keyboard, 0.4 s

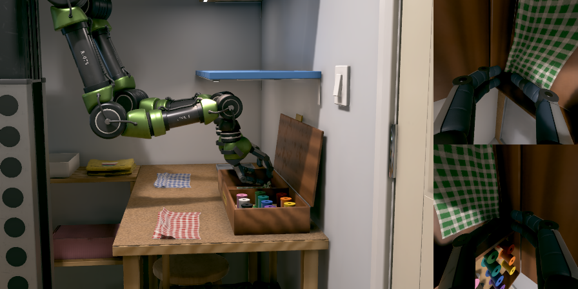R 138 322 1588, 69 72 5, 72 -69 6, 17, tips 0 -18 145, 12 17 147, -12 16 147. L 122 323 1775, 69 72 6, -72 69 -6, 17, tips 0 18 146, 12 -16 146, -12 -16 146. Base. Camera 410, 0 14 99, 100 1 0

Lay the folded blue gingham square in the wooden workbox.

R> a42 r20 s3 i1 l7 z23 thumb 0 -8 0 index 0 8 0 middle 0 8 0 L> a42 r20 s3 i1 l7 z14 thumb 0 4 0 index 0 -3 0 middle 0 -3 0
